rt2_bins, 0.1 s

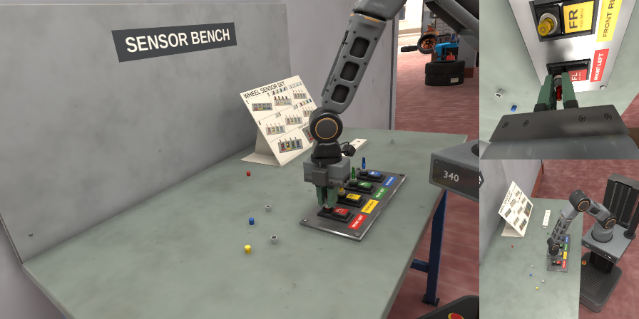R 401 -189 52, 0 0 -100, -55 84 0, 13. Base. Camera 794 404 435, -28 -90 -34, -93 34 -13

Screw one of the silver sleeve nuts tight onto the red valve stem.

0 128 128 128 128 128 103 255 128 128 128
